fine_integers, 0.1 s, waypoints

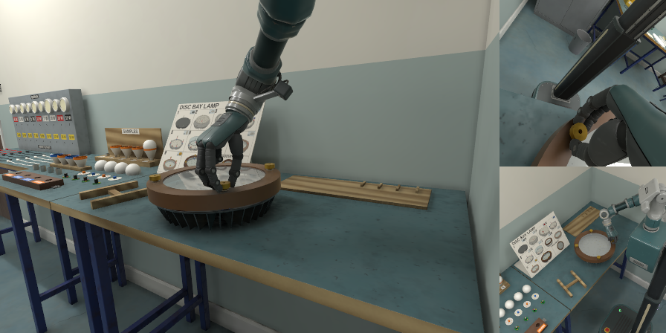R 358 -241 102, -1 -1 -100, -93 37 1, 18, tips 15 30 124, 24 63 125, 6 62 125, -10 41 58, -21 40 52. Base. Camera -85 -577 249, 83 51 -21, 52 -85 -5
35757,-24078,10234,17612,-25877,-21,1754,1477,3008,12387,2378,6334,12550,581,6191,12465,-976,4061,5766,-2126,4039,5224,0,0,0

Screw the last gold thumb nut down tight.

35683,-24153,10122,13734,-28153,-75,262,1583,3868,12164,2273,5754,12366,604,5761,12293,-1036,3983,5852,-2134,4141,5143,5,-7,0
